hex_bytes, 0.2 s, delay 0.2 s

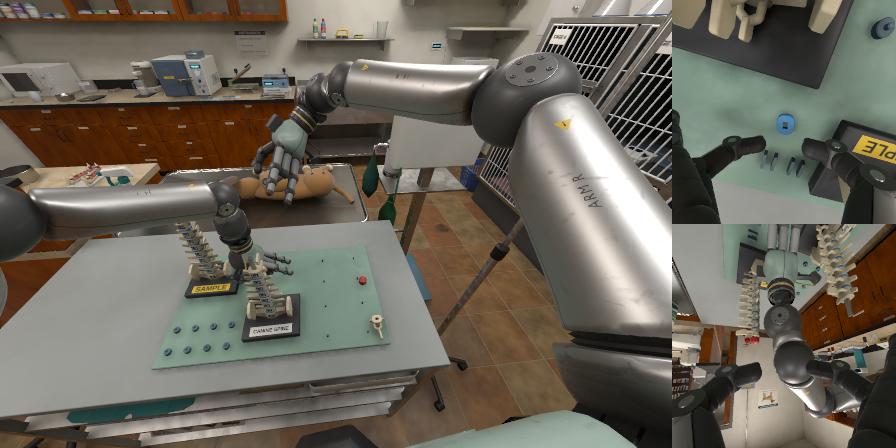R -175 268 453, -64 65 -41, 54 -1 -84, 42, tips 0 -31 129, 23 102 129, 0 29 131, -23 101 131. L -244 592 405, 4 100 0, -95 4 -31, 34, tips 0 26 129, 23 -102 129, 0 -25 130, -23 -103 129. Base. Camera 635, 0 67 74, 100 0 0

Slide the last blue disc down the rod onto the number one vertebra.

800800800800800800AAD80080080080080080080080080080080080080B80A8DE802803813BA4800800800800800800800800800800800800800800800
